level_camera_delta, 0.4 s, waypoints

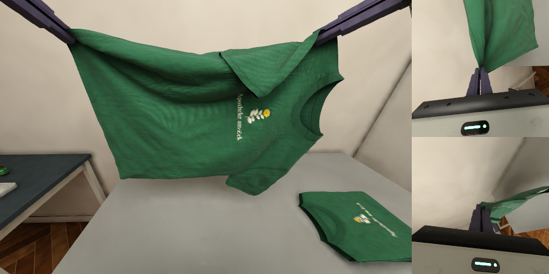R 265 -64 389, -66 44 60, 13 86 -49, 3. L -309 -65 372, 13 56 82, -12 83 -55, 4. Base. Head 0 27. Camera 1396, 0 45 89, 100 0 0

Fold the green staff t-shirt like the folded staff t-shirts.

R488518480498523515498 L481517482506500498498 B500500500 E500500
